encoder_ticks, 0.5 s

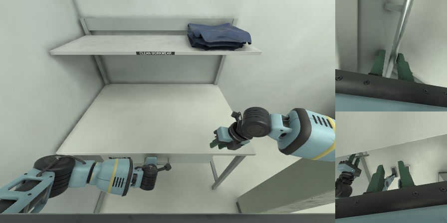R joints 86 60 -85 122 74 -68 63, 422 -215 944, 18 25 -95, 1 -97 -26, 31. L joints 66 22 -107 93 6 -69 13, 444 79 717, 63 -1 -78, -78 0 -63, 26. Torso joints 487. Base. Head 0 43. Camera 136 0 1416, 73 0 -68, 0 -100 0
3031,2727,1086,3432,2891,1274,2770,31,2802,2298,834,3111,2118,1265,2197,26,487,0,0,2048,2048,2536

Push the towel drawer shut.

3032,2727,1086,3432,2891,1274,2770,31,2804,2309,836,3150,2118,1238,2198,26,487,0,0,2048,2048,2536
